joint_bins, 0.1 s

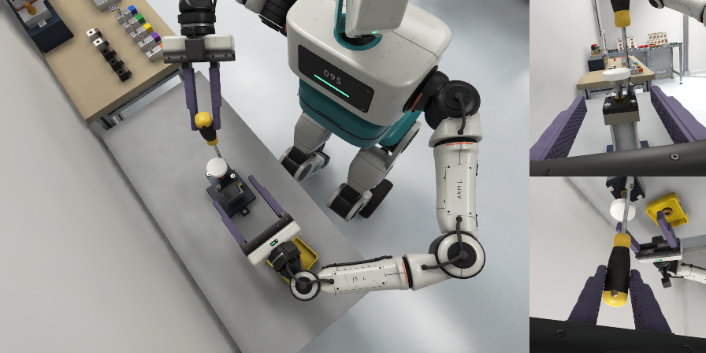R joints 144 59 -99 123 -70 61 30, 430 -109 341, 59 49 -64, -65 76 -2, 33. L joints 79 39 -91 81 -2 59 -100, 476 -21 174, -21 -98 0, -98 21 1, 90. Torso joints 244. Base. Camera 592 265 961, -23 -31 -92, -66 75 -9

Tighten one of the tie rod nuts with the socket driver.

123 131 131 125 134 127 113 0 128 128 128 128 128 128 128 179 128 128 128 128
